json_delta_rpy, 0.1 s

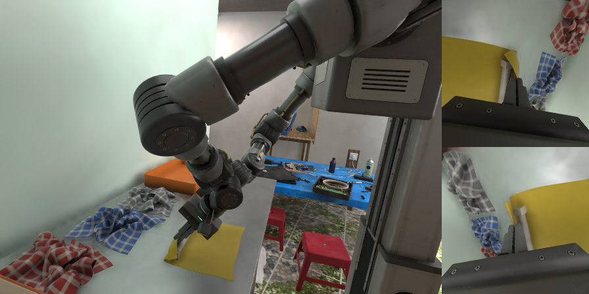R 453 -24 47, 61 1 -79, -79 -1 -61, 2. L 449 111 48, 61 1 -79, 79 2 61, 2. Base. Camera 201 670 452, 25 -94 -21, -96 -27 8

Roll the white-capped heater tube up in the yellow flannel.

{"right": {"position": {"x": -2.4, "y": 0.4, "z": -0.8}, "rotation": {"roll": 0.0, "pitch": -1.9, "yaw": -0.2}}, "left": {"position": {"x": -2.2, "y": 0.3, "z": -0.9}, "rotation": {"roll": -0.2, "pitch": -1.9, "yaw": 0.0}}}
